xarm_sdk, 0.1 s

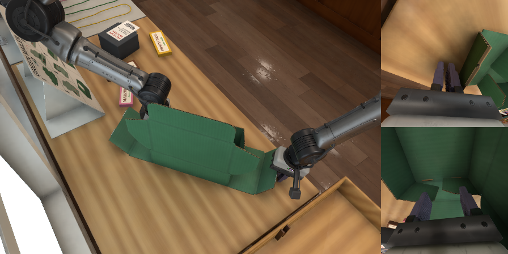R 138 -76 86, 0 0 -100, 93 38 0, 61. L 22 288 23, 6 -19 -98, 28 -94 20, 9. Base. Camera 551 313 858, -50 -33 -80, -57 82 2
right.set_servo_cartesian([138.0, -75.6, 86.3, -179.8, 0.0, 112.3])
right.set_gripper_position(554)
left.set_servo_cartesian([22.2, 288.5, 22.8, 168.6, -0.3, 16.4])
left.set_gripper_position(82)
base.move(0.0, 0.0, 0.0)

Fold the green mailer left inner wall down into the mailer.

right.set_servo_cartesian([135.5, -73.7, 80.4, -179.4, 0.1, 114.3])
right.set_gripper_position(563)
left.set_servo_cartesian([24.9, 279.3, 25.6, 165.1, 0.1, 16.3])
left.set_gripper_position(403)
base.move(-0.1, -0.1, 0.0)
